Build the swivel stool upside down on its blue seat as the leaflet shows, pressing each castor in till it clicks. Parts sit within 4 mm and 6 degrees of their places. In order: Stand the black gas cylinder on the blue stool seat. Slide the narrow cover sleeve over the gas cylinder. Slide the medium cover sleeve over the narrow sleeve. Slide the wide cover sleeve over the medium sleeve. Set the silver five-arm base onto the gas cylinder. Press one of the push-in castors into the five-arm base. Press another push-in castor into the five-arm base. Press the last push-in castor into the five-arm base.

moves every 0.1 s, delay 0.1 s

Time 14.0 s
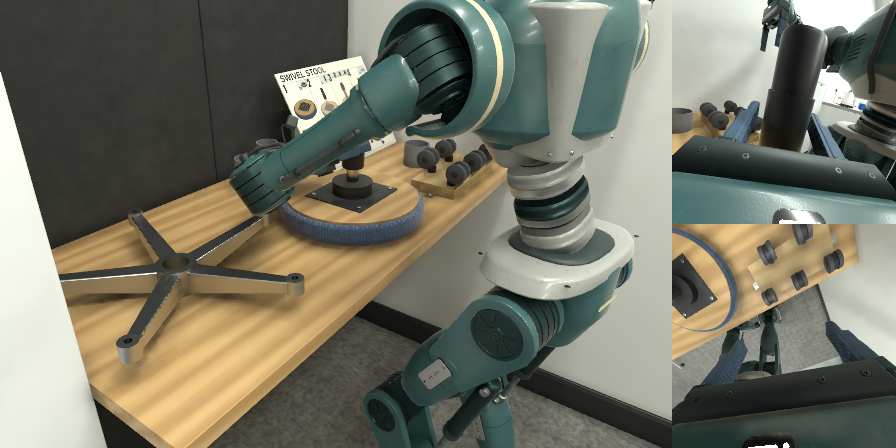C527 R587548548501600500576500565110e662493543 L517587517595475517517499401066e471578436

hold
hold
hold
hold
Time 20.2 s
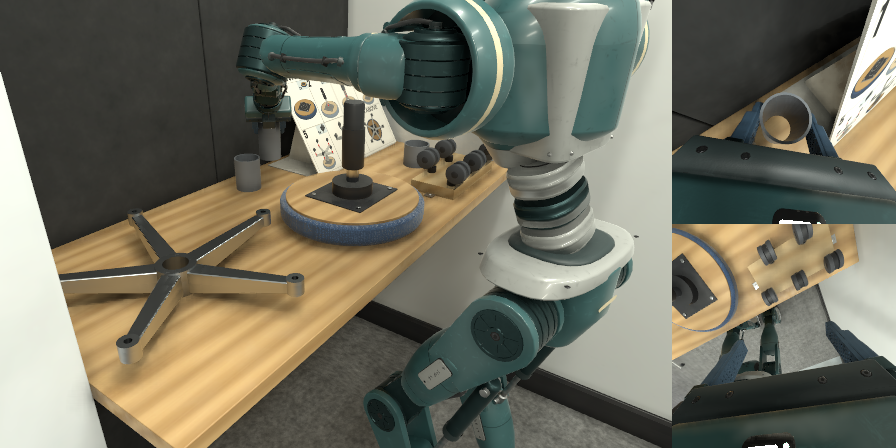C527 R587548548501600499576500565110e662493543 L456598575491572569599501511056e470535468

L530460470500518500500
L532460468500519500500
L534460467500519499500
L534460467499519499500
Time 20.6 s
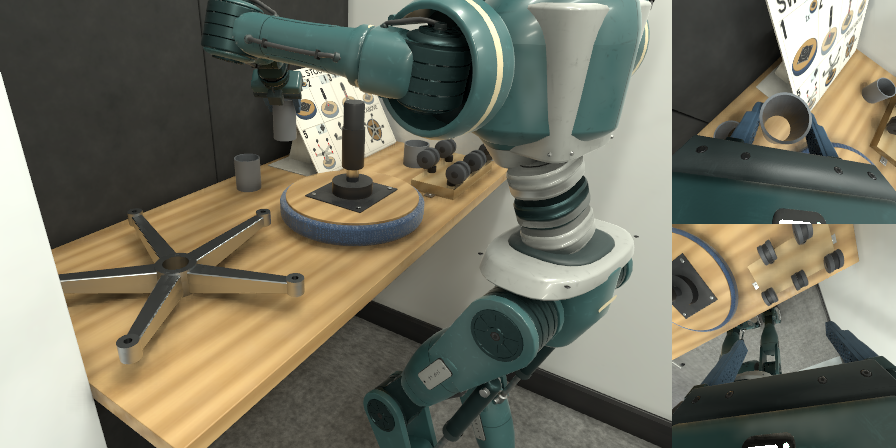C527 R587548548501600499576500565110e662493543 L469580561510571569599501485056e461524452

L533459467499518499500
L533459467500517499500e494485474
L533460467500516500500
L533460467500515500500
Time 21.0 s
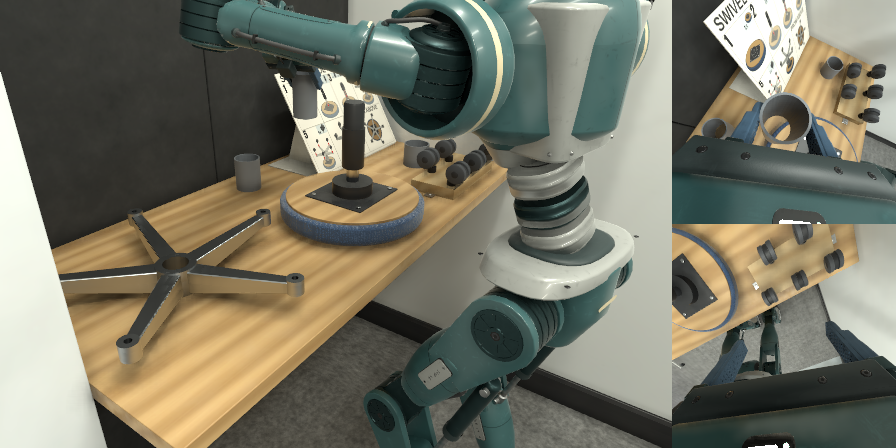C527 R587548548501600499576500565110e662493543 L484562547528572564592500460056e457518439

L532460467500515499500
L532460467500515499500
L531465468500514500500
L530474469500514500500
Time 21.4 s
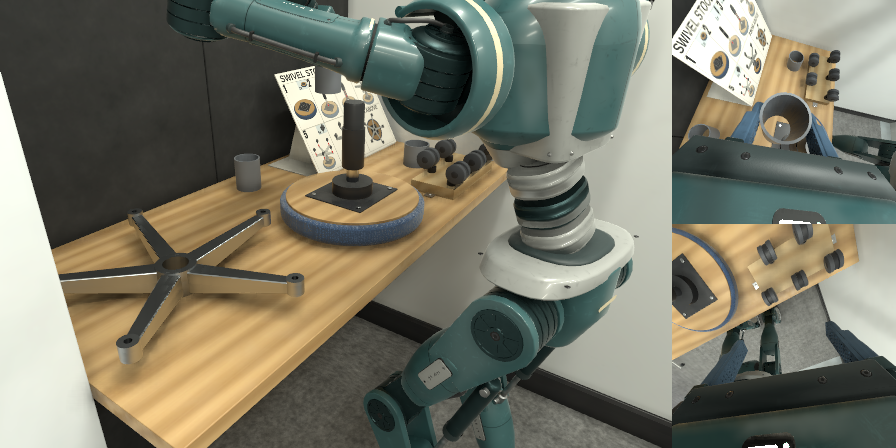C527 R587548548501600499576500565110e662493543 L496547534539571558583500444056e456513430

L526487473500514499500
L521499477499513499500e499501494
L516508483499511499500
L511511489500508500500
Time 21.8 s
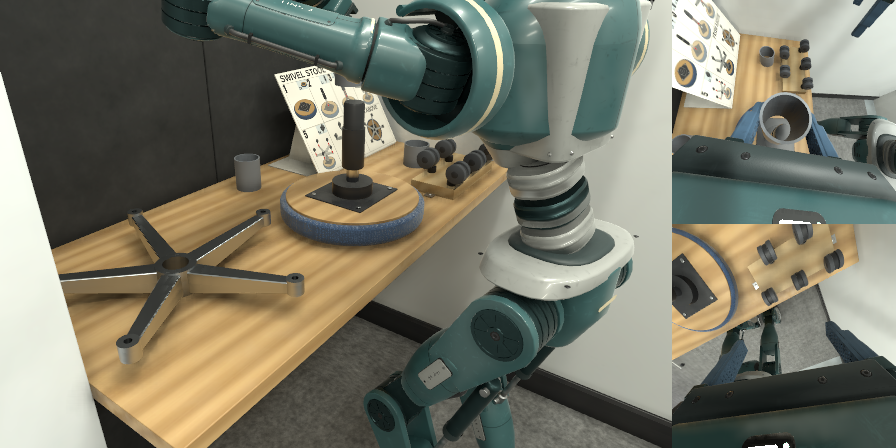C527 R587548548501600500576500565110e662493543 L508541521551572548568499427056e456512425

L506510494500505500500
L503506497
hold
L500501500
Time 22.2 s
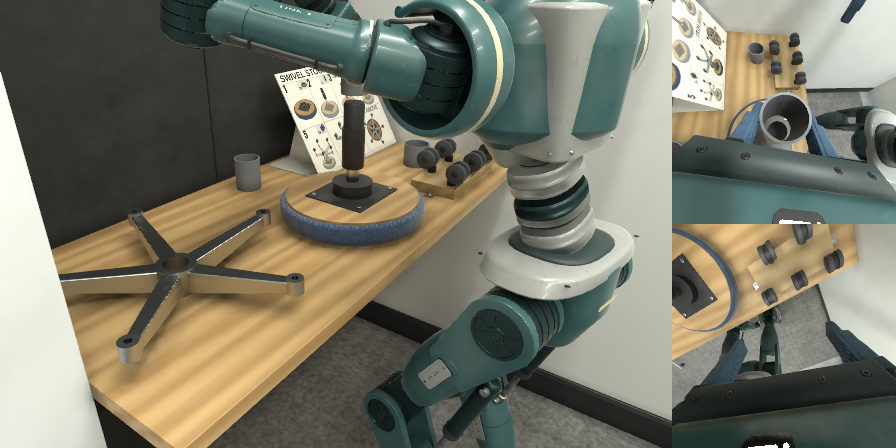C527 R587548548501600500576500565110e662493543 L511544519554571544564499423056e455514425

hold
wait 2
L500501499
L500503498
L500504498
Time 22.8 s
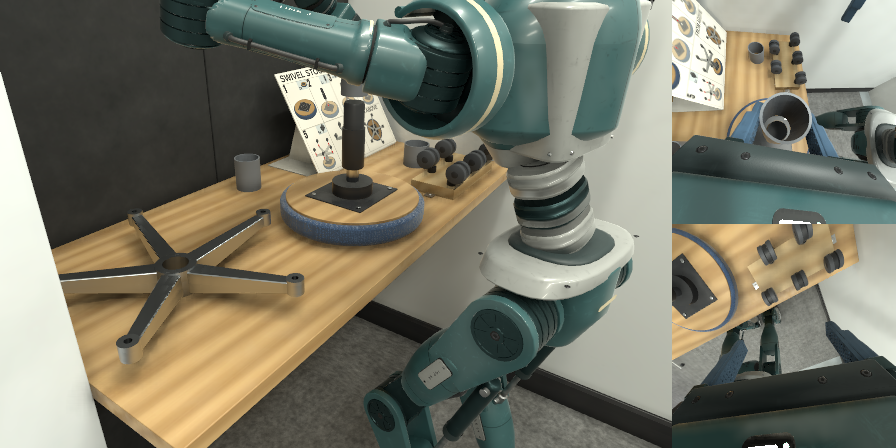C527 R587548548501600500576500565110e662493543 L511545518554571544564499423056e455514424

L500505498
L500510499
L500516500
L500525500
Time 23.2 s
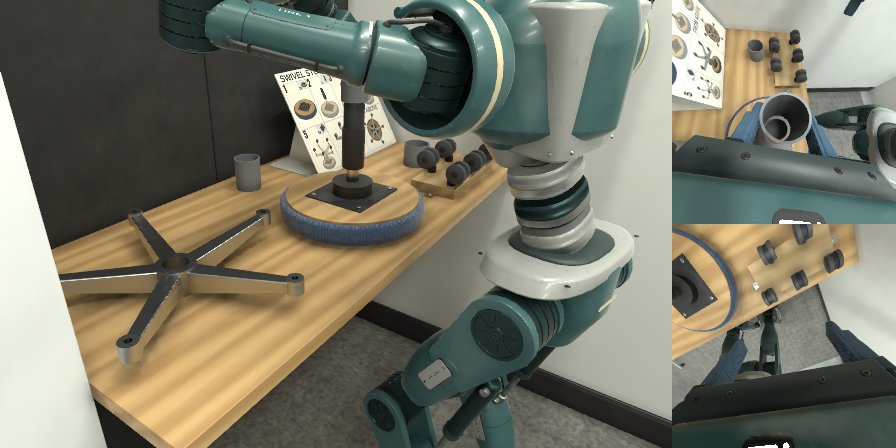C527 R587548548501600500576500565110e662493543 L511549518554571544564499423056e455516424

L500531500501500500500
L500526499
L500518499
L500512500
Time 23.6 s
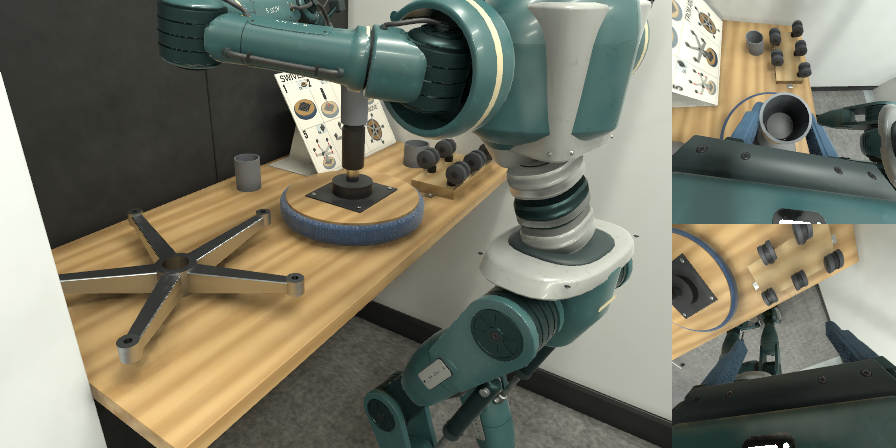C527 R587548548501600500576500565110e662493543 L511560517554571545564500423056e454521423

L500508500
hold
L500501500
hold
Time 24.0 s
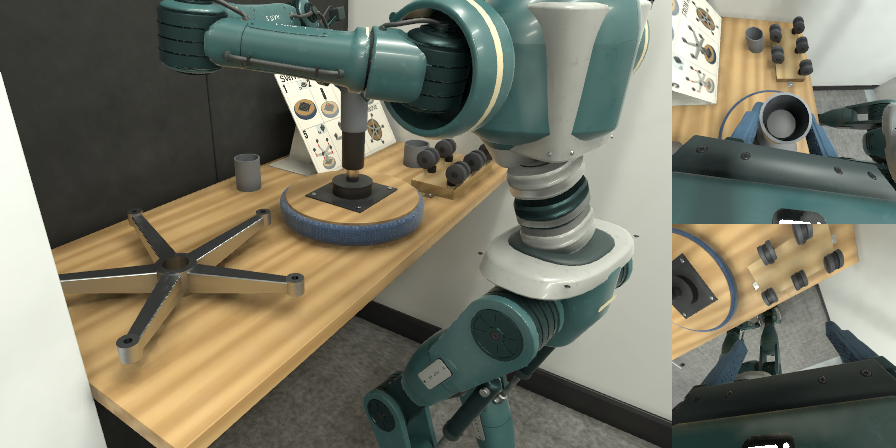C527 R587548548501600500576500565110e662493543 L511563517554571545564500423056e453523423

hold
L500509500
L500521500499500501500e500503503
L501533500
L500541500
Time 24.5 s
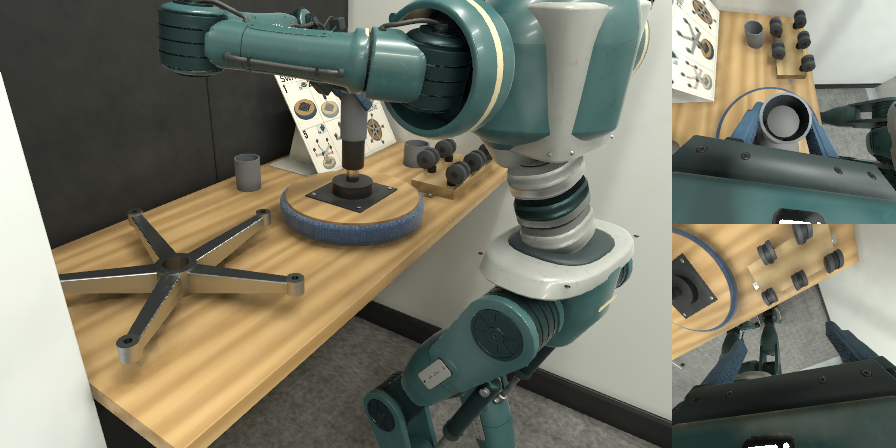C527 R587548548501600500576500565110e662493543 L511568517554572544564500423056e453524424

L500545500
L500542500
L500532500
L499520500
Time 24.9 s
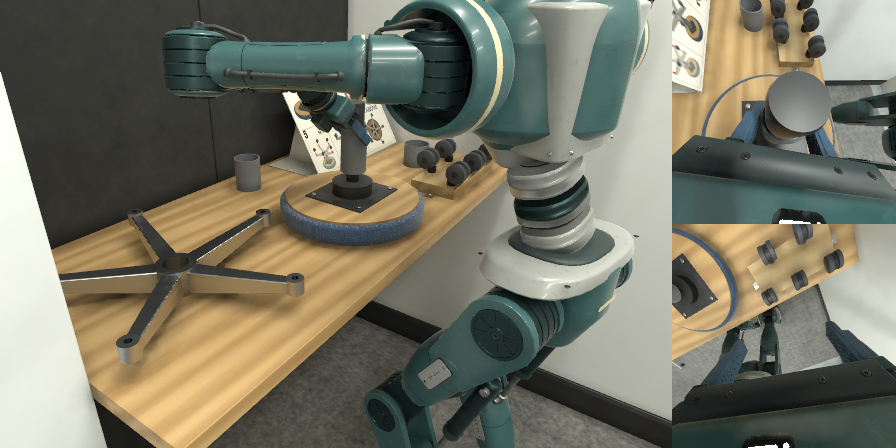C527 R587548548501600500576500565110e662493543 L512588517554572544563500423056e453532426

L500511499
L500506500
hold
hold
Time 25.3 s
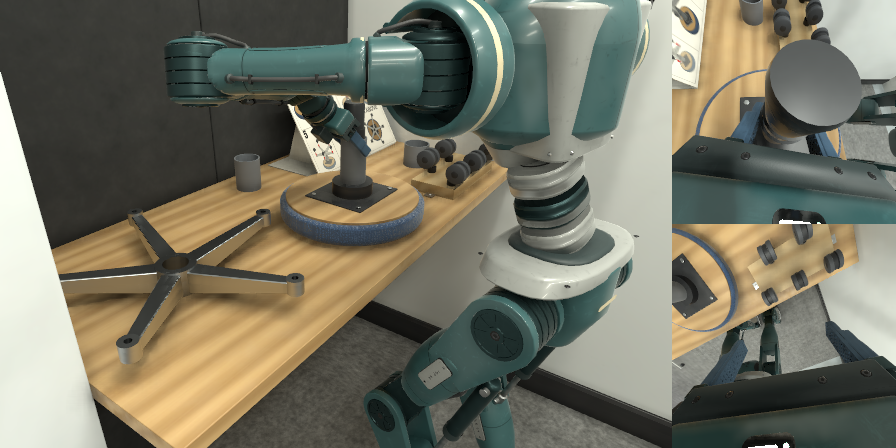C527 R587548548501600500576500565110e662493543 L512592517554572544563500423056e453535426

hold
L500500500500500500500
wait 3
L500500500500500500518
hold
hold
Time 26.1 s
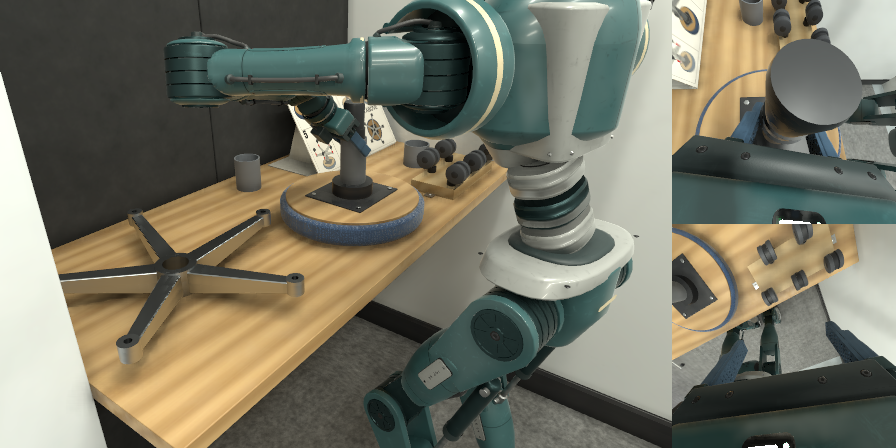C527 R587548548501600500576500565110e662493543 L512592517554571544563500423056e453535426

hold
hold
hold
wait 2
L497499498
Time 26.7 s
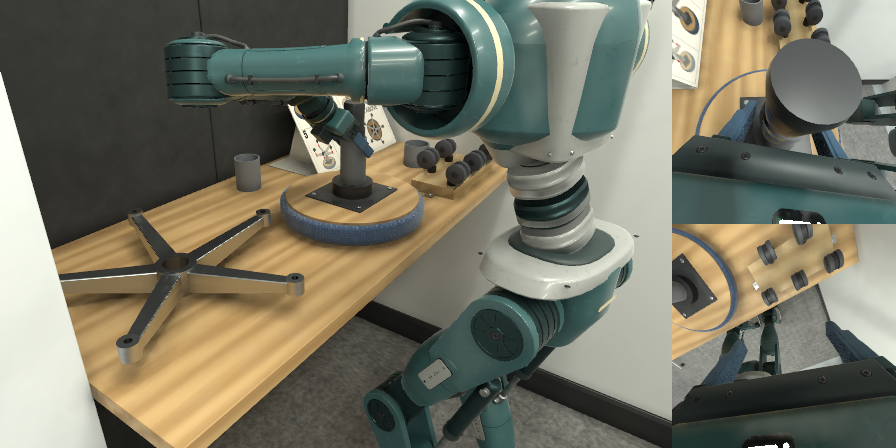C527 R587548548501600500576500565110e662493543 L512592517554571544563500423074e453535426

L494496495
L489491490
L483486486
L477483483500499500500
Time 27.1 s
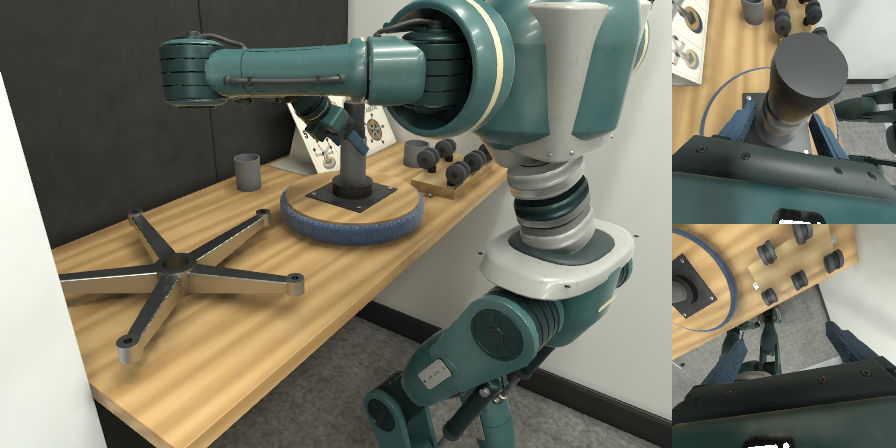C527 R587548548501600499576500565110e662493543 L508590514554572544563500423074e453534422

L473483483500498500500
L469488491500496500500
L466496502500493500514
L462506515499488500500
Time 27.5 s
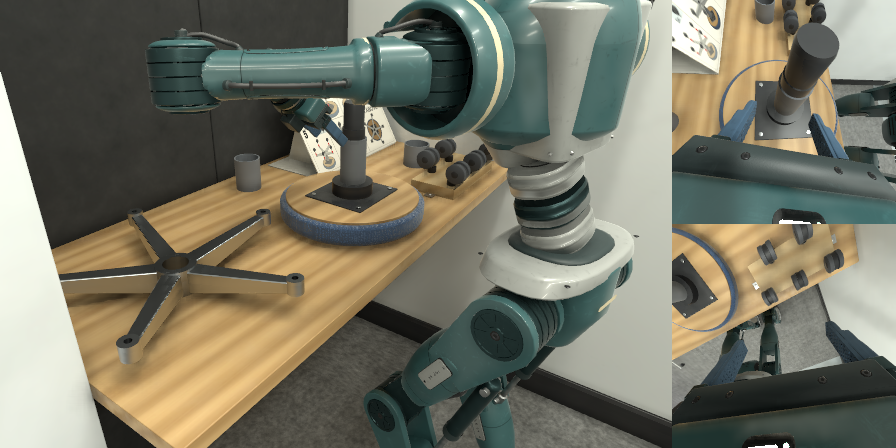C527 R587548548501600500576500565110e662493543 L497584508552571546566500425074e453533410

L457514526500484500500e499501510
L455519532500482500500
L454520534500481500500
L455522535500480500500
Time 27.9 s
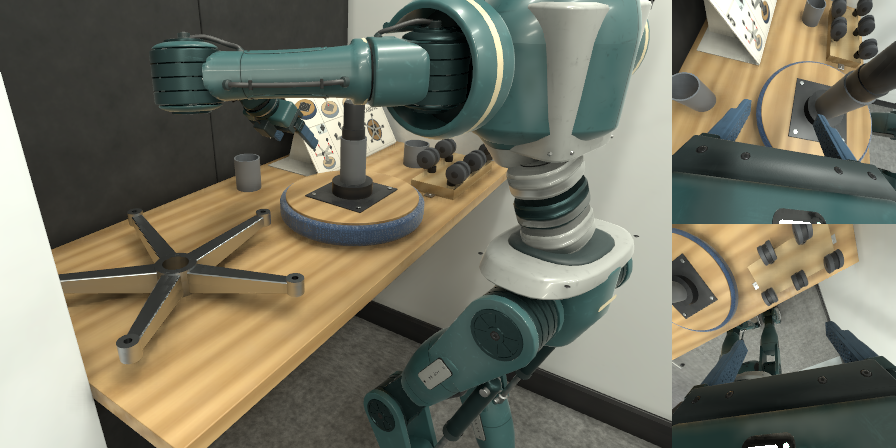C527 R587548548501600500576500565110e662493543 L476590520539572558583499445088e453534414

L454522536500480500500
L454522536500480501500
L455521535500480501500e504505533
L461519530501482501500e505505531
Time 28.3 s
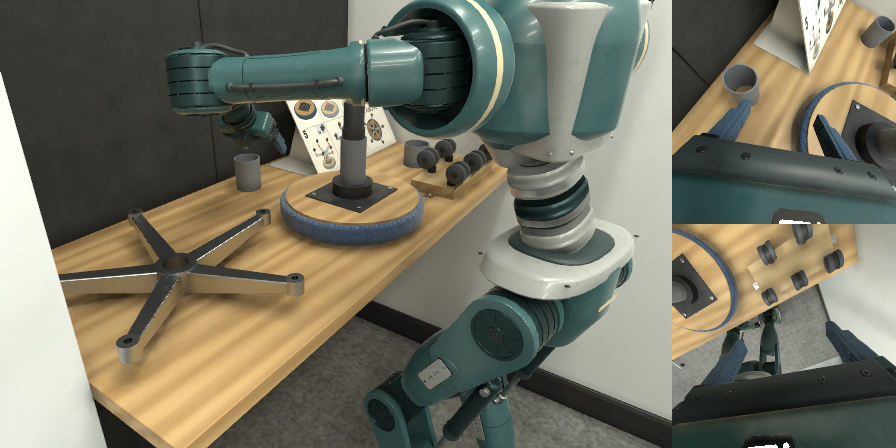C527 R587548548501600500576500565110e662493543 L458598534523572566595499468088e453538426

L467515526501485501500e506506528
L477511518500490500500
L486506511500494500500
L493503505500496501500
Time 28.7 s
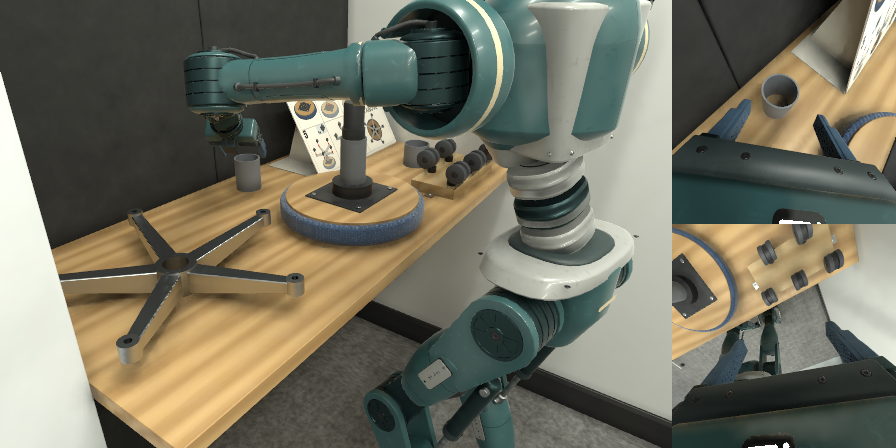C527 R587548548501600500576500565110e662493543 L443606545508572569599499490088e456541438

hold
hold
hold
L501504504
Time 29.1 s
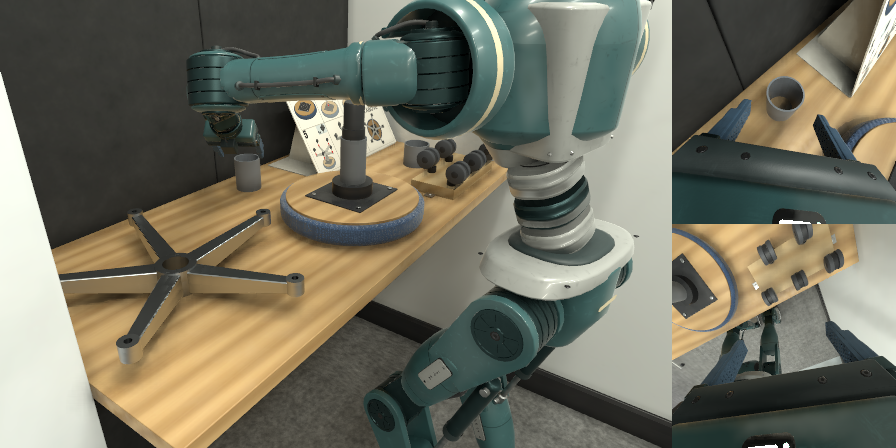C527 R587548548501600500576500565110e662493543 L442606546505572569600500492088e456541439

L501508508
L502515514
L502519519501500500500
L503522522
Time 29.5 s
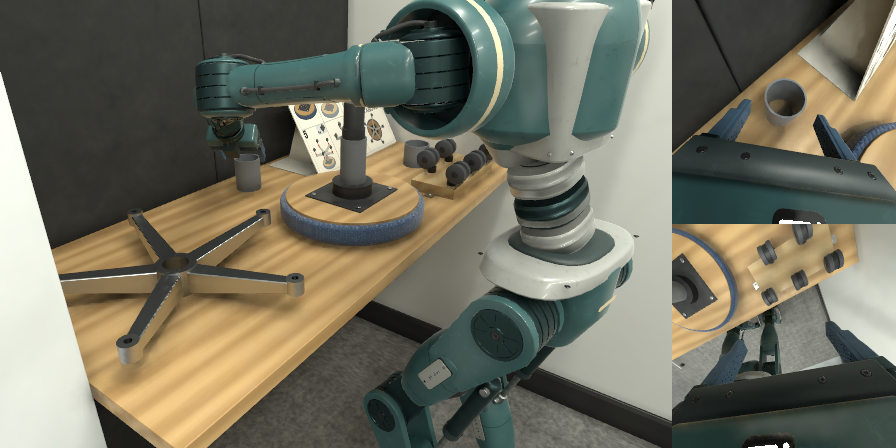C527 R587548548501600500576500565110e662493543 L442611550505572569600500492088e458544443

L502520521
L501516515
L500510510
L500504505
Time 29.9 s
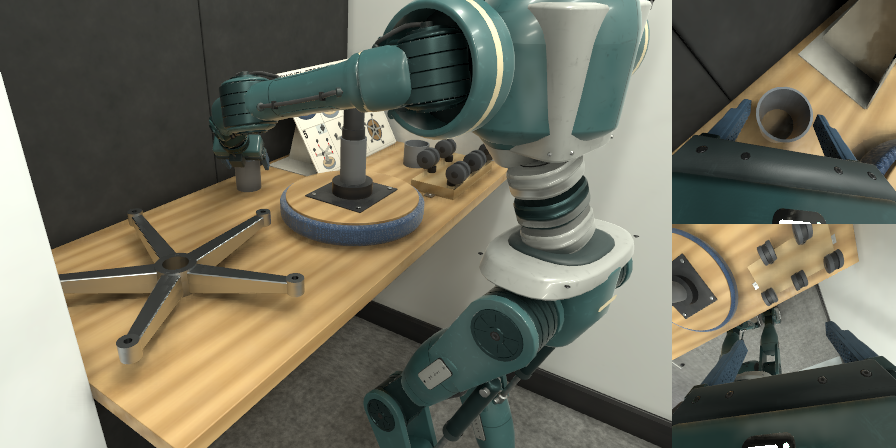C527 R587548548501600500576500565110e662493543 L443619558505572570600500492088e464552454

hold
hold
L499500500500500500467
hold
hold
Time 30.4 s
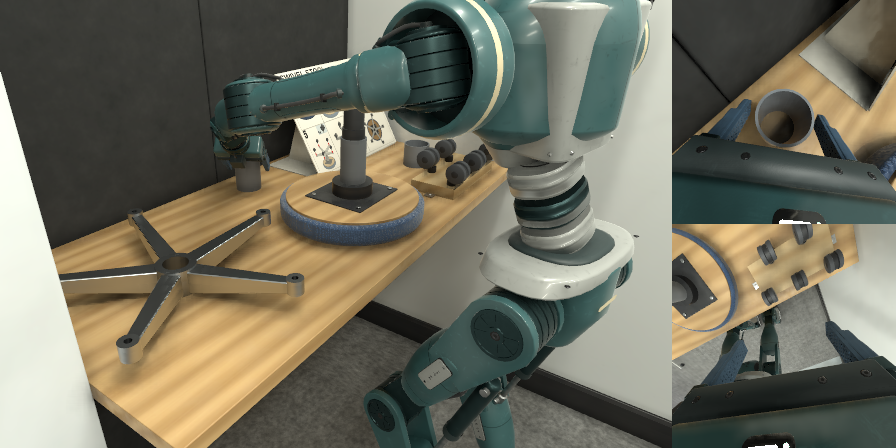C527 R587548548501600500576500565110e662493543 L443620559505571570600500492088e466553455

hold
hold
hold
hold
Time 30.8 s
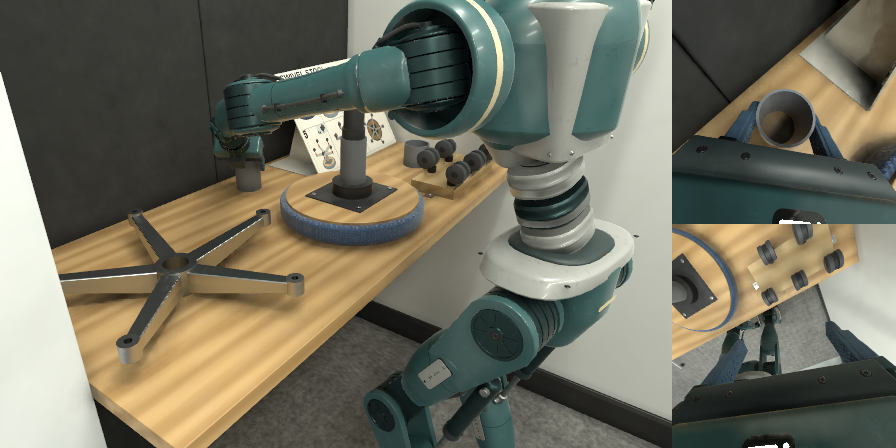C527 R587548548501600500576500565110e662493543 L443620559505572570600500492064e466553455

hold
L500496500
L501490500
L501480499
L503472497500501500500
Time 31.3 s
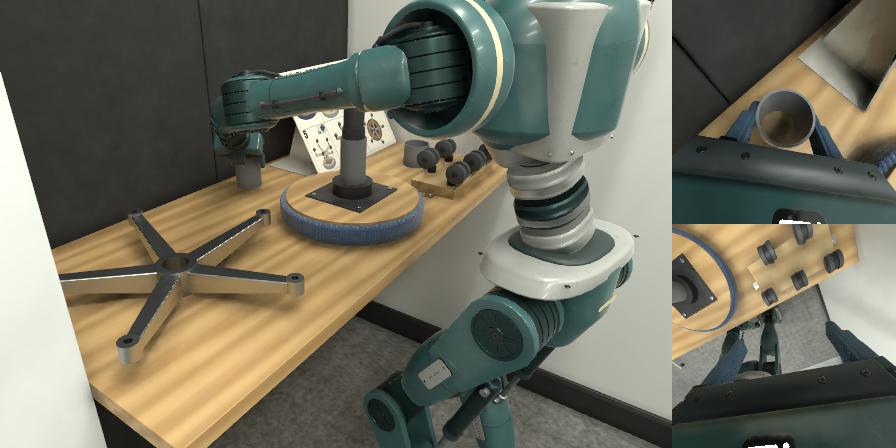C527 R587548548501600499576500565110e662493543 L443617559505572570600500492064e465552455

L510464494500504499500
L518461489500507499500
L527458484500510500500
L535457479500514500500
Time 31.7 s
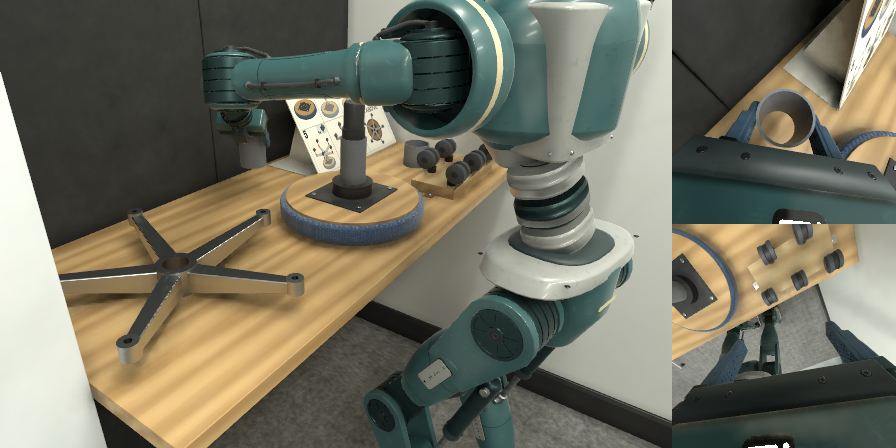C527 R587548548501600499576500565110e662493543 L449600556511571569599500485064e459542448

L539456476500515500500
Re501500500 L541456475499516500500e493475476
L542457474499516499500e495478478
L542457475500515499500e497480481
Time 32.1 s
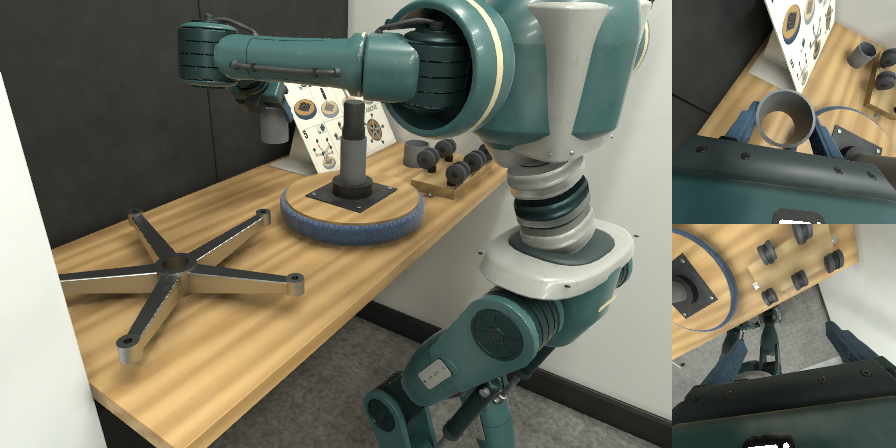C527 R587548548501600499576500565110e662493543 L464583546523572566594500466064e455530437

L541456475500514500500
L541456475500513500500
L541456476500512499500
L541457476499512499500
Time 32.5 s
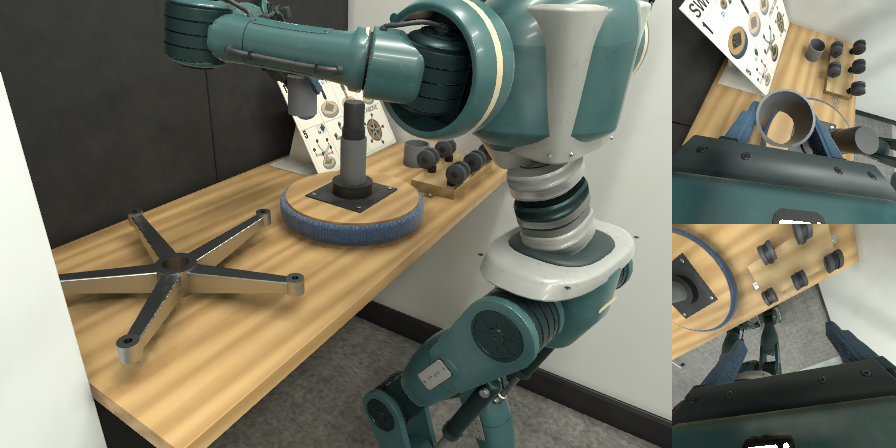C527 R587548548501600499576500565110e662493543 L484562534538571559584500446064e454522428

L540459477499512499500
L539464477500512500500
L535478479500512500500
L530493482500511499500e500496498
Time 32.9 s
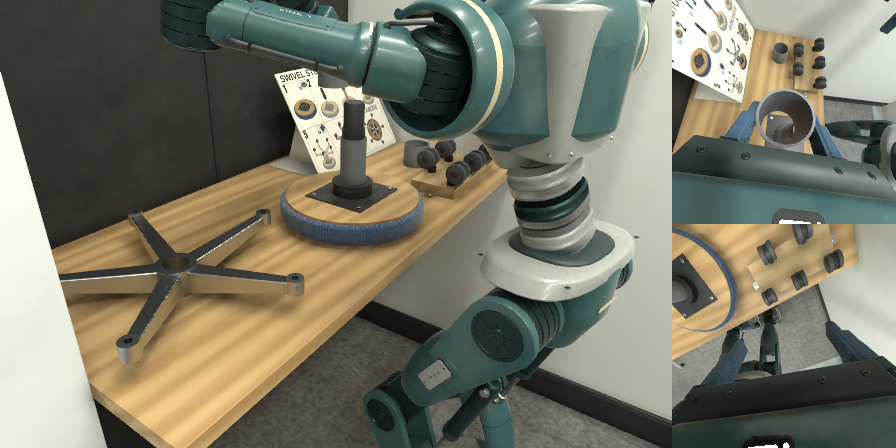C527 R587548548501600500576500565110e662493543 L501545524547572551574500432064e455515425

L523505486500509499500
R500500500 L516512490500507500500
L509511494500505500500
L504507498
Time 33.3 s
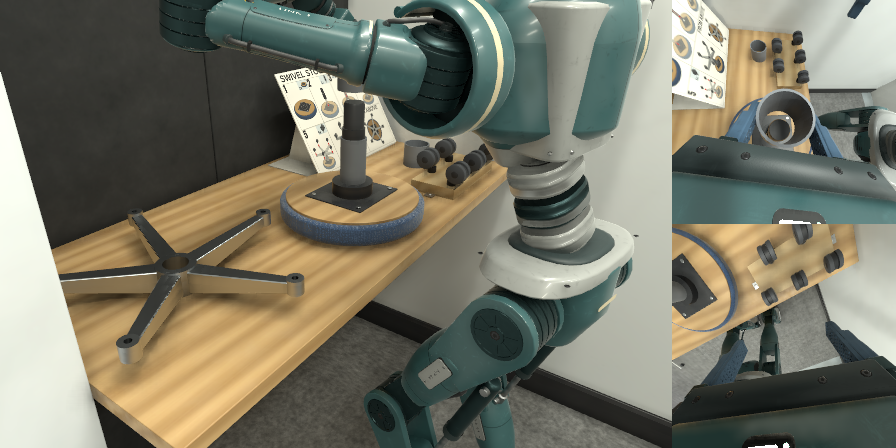C527 R587548548501600500576500565110e662493543 L510548519554572545564500423064e455515424

L502504499
hold
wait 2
L499501500
L500502499
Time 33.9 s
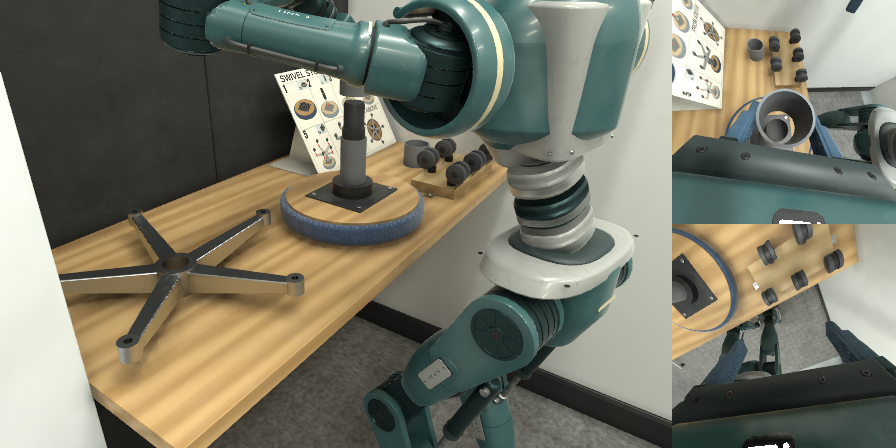C527 R587548548501600500576500565110e662493543 L511549518554572544564499423064e454516424

L500504498
L499505499
L499509500
L500515500
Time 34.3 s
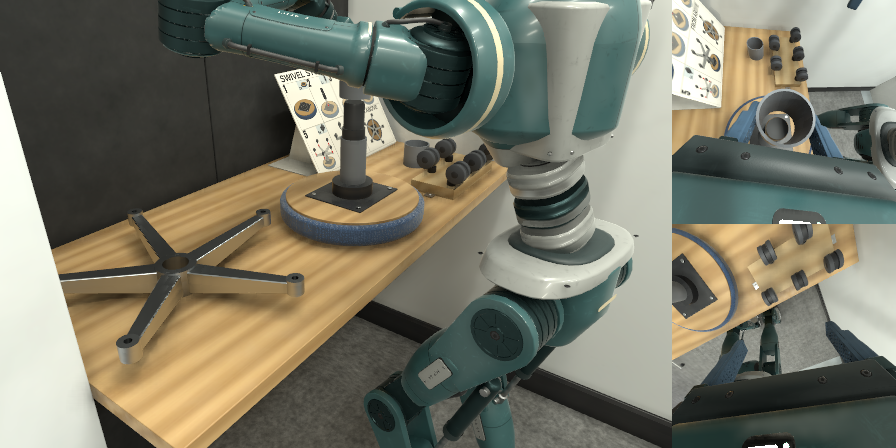C527 R587548548501600500576500565110e662493543 L511551518554571544564499423064e454517423

L500522499
L500528500
L500531500
L500530500
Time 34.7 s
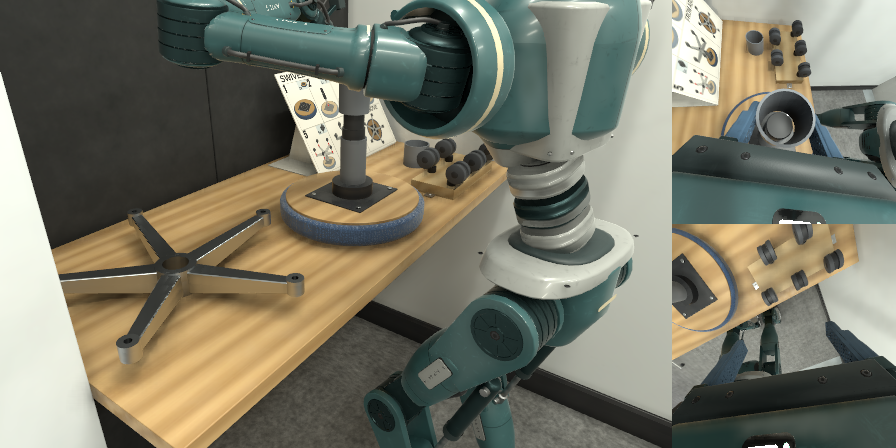C527 R587548548501600500576500565110e662493543 L511560517554571544564499423064e453521423

L500524500
L500517499e500504501
L500511500e500502501
L501507500e500502501
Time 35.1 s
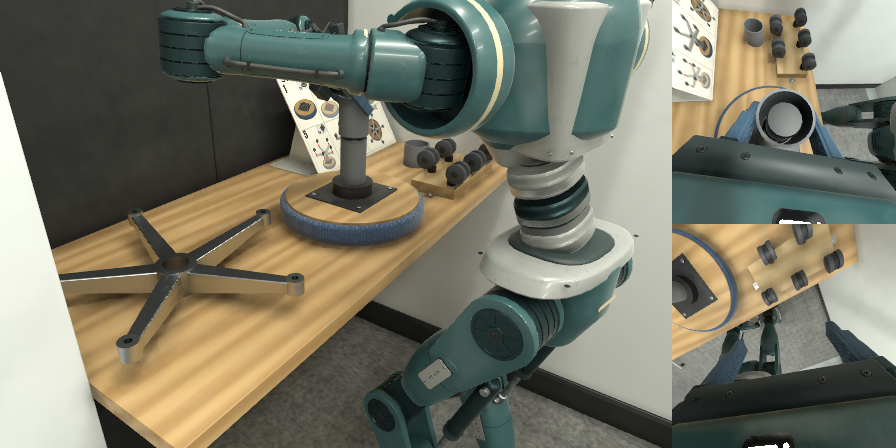C527 R587548548501600500576500565110e662493543 L511571517554571544564499423064e453526424

L500504500e500500500
L500501500
hold
hold
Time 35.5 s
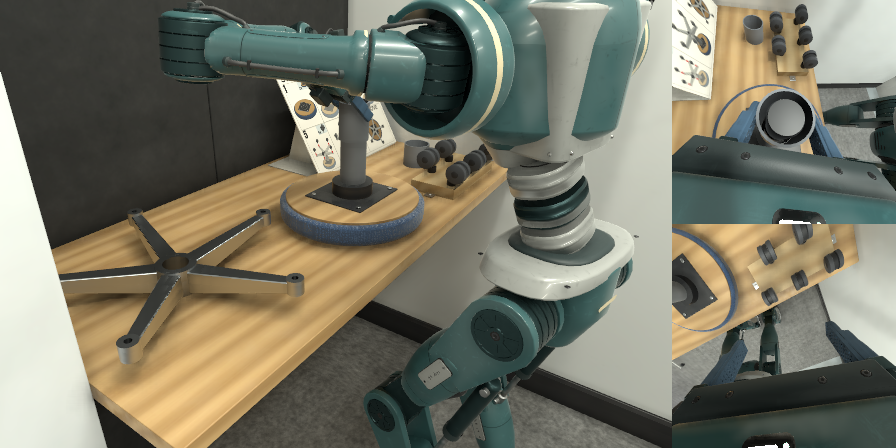C527 R587548548501600499576500565110e662493543 L511573517554571544564499423064e453526424

L500508500
L500516500
L500525500501500499500
L500532500
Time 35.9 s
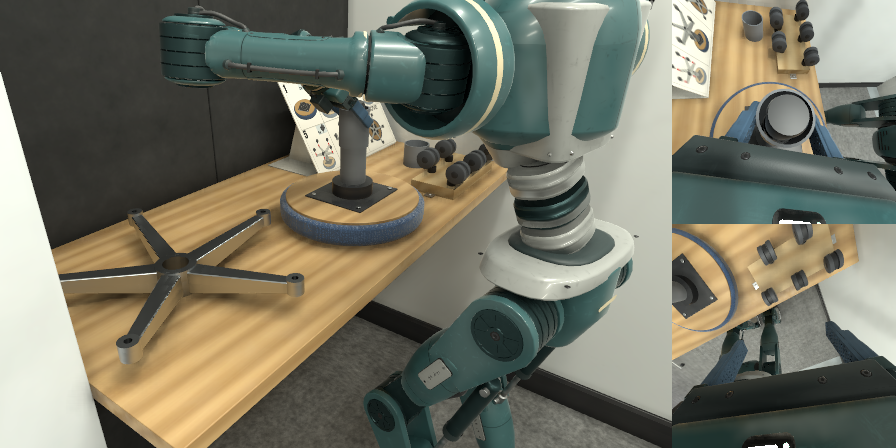C527 R587548548501600500576500565110e662493543 L511578517555571544563500423064e453527424

L500535500
L500534500
L500527500
L500518500
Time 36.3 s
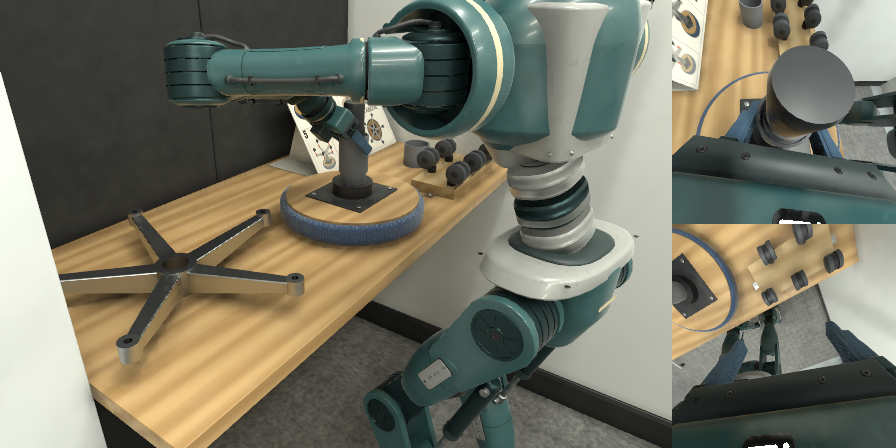C527 R587548548501600500576500565110e662493543 L512593517555570545563499423064e453535425

L500511500
L500506500
hold
hold
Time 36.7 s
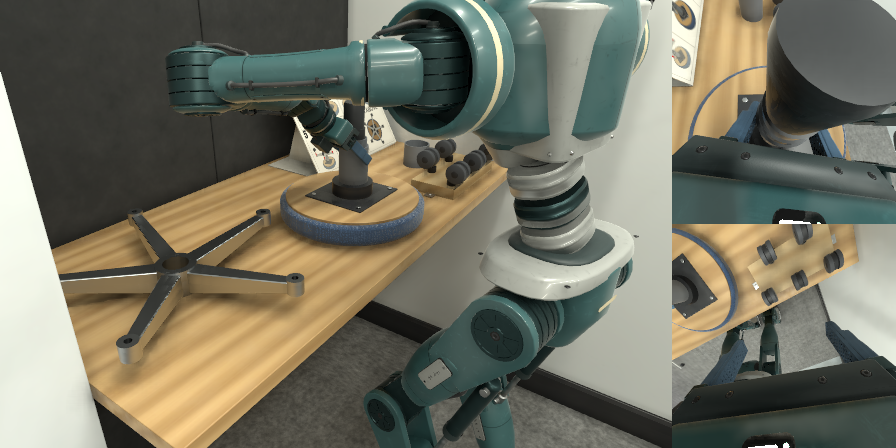C527 R587548548501600500576500565110e662493543 L512597517555571545563500423064e453538426

L500501500500500500518
hold
hold
hold
hold
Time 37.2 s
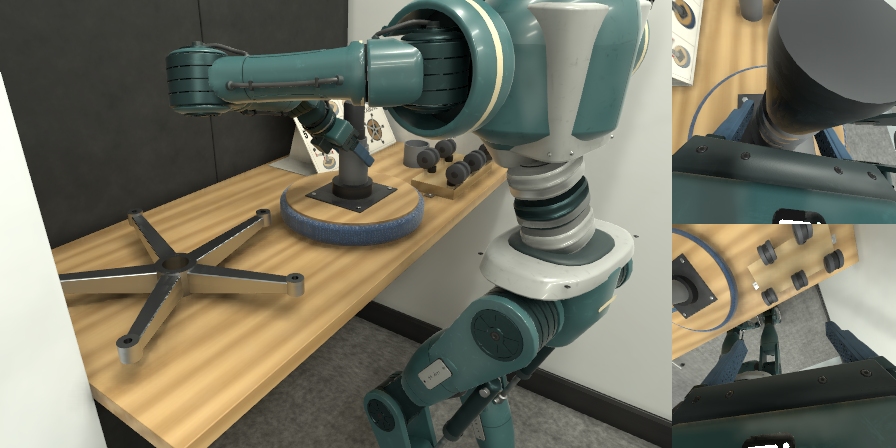C527 R587548548501600500576500565110e662493543 L512597517555571545563500423082e453538426

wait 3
L495496496
L490492492
L484487487e498490480
L478483482e499491474
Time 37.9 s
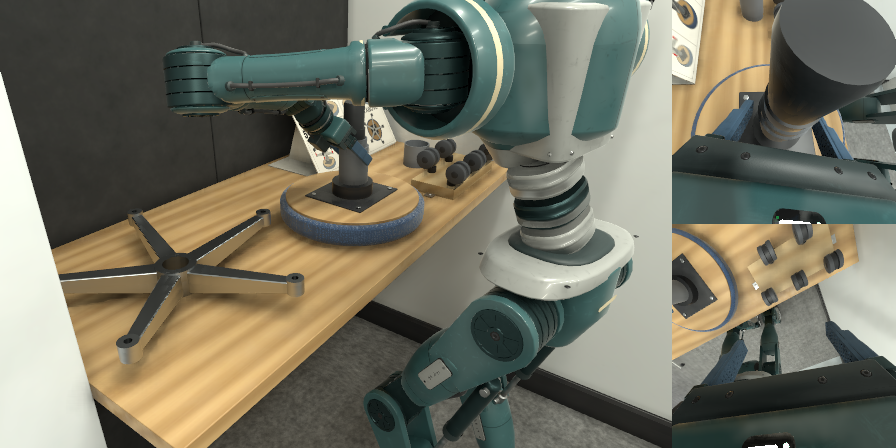C527 R587548548501600500576500565110e662493543 L510596515555571545563500423082e453537423

L476480480e500493470
L477481480
L482485485
L488492491
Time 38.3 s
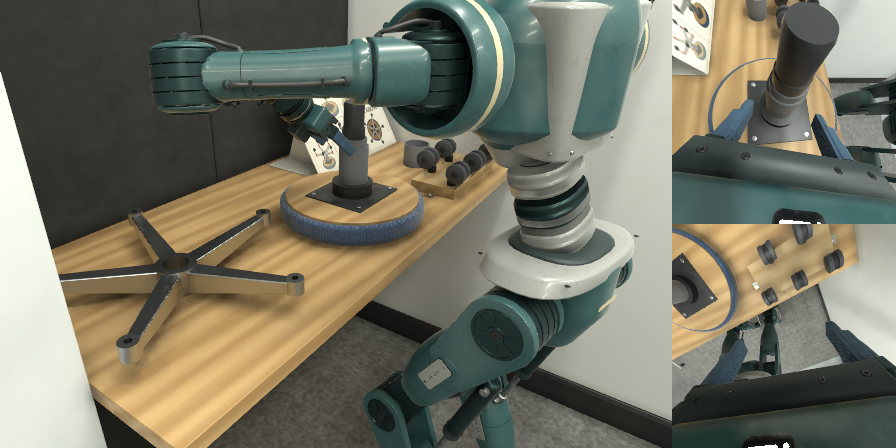C527 R587548548501600499576500565110e662493543 L499587507555571545564500423082e453534411

L494496496
hold
hold
hold
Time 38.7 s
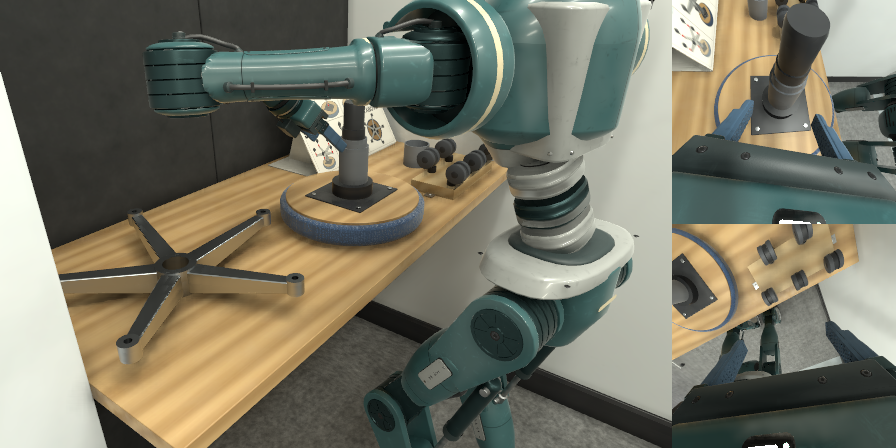C527 R587548548501600500576500565110e662493543 L496585504555571545563499423082e453533407

R500498500 L500498500
R500492500e500493500 L500492500e500491501
R500484500e500485500 L500484500e500483501
R500478500e500480499 L500478500e500480500
R500477500e500480499 L500477500e500480500
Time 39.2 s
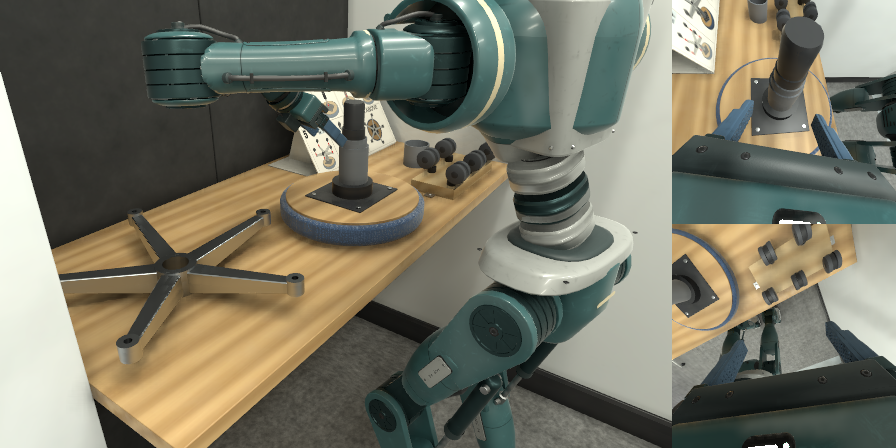C527 R587544548501600500576500565110e662489543 L496581504555571545563499423082e453529407

R500479500e500481500 L500479500e500481500
R500482500e500481500 L500482500e500482501
R500482500e500481500 L500482500e500482500
R500482500e500481500 L500482500e500481500
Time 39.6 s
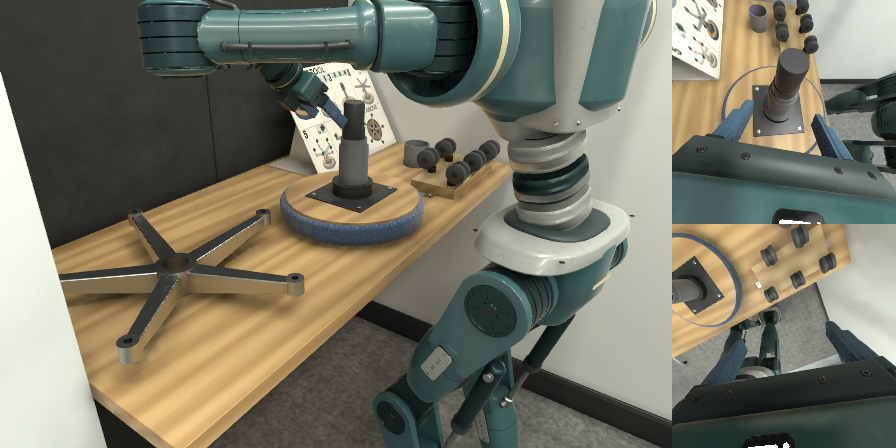C527 R587534548501600500576500565110e662481542 L496571504555571545563499423082e453521407

R500481500e500481500 L500482500e500481500
R500483500e500482500 L500483500e500482501
R500488500e501484502 L500488500e500484501
Re501491502
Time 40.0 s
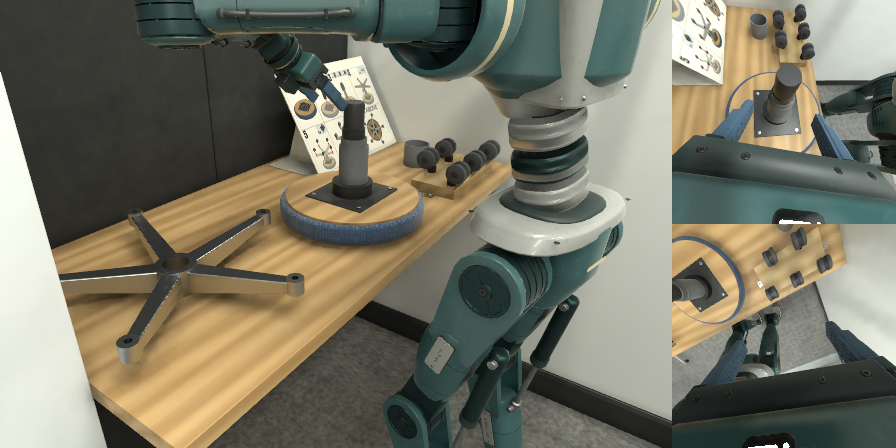C527 R587526548501600500576500565110e662472542 L496563504555571545563499423082e453512407

hold
hold
hold
hold
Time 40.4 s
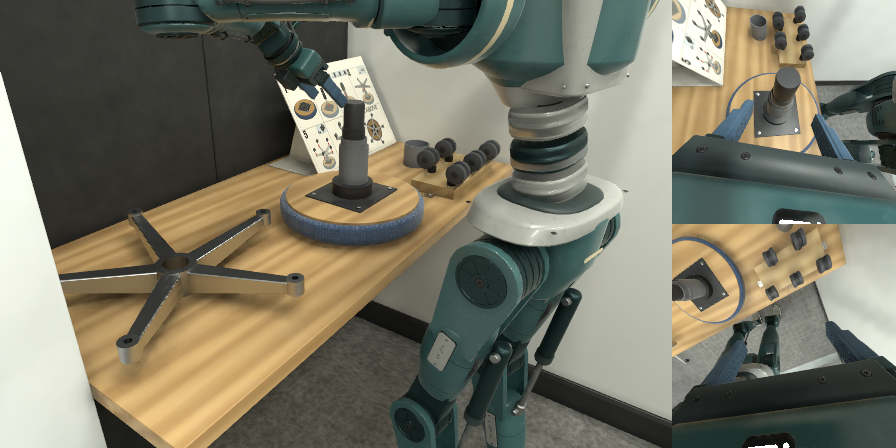C527 R587525548501600499576500565110e662470543 L496562504555571545563499423082e453510407

B500500502
B500501512
B500503528
B499505544
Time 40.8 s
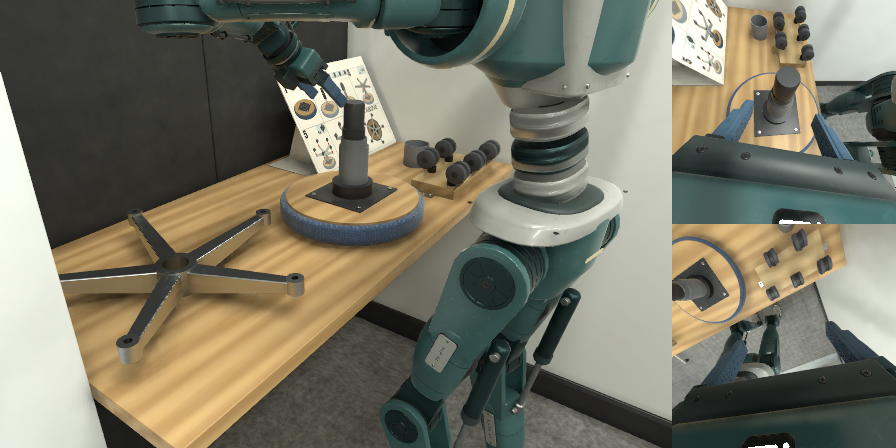C527 R586525548500600500575500566110e661470544 L495562503554571545564499424082e454510405

B499506556
B499506563
B499506563
B499506557
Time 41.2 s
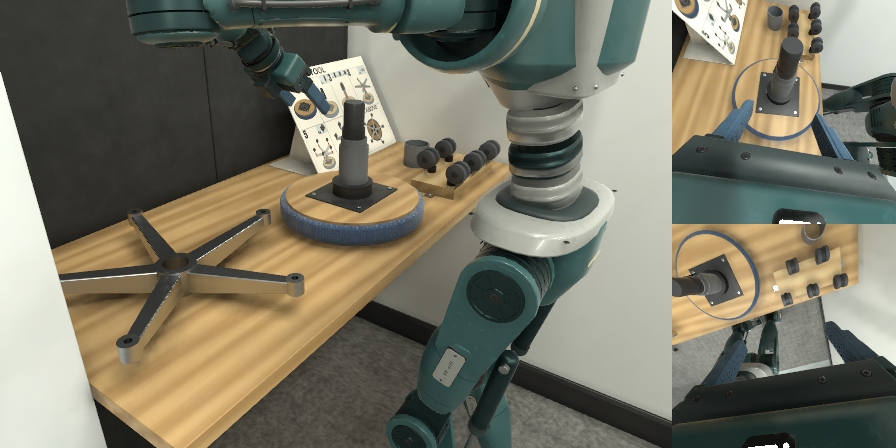C527 R568525545501600500563500578110e642470554 L486562486546571554576499435082e461510383

B499505547
B499503534
B500501517
hold
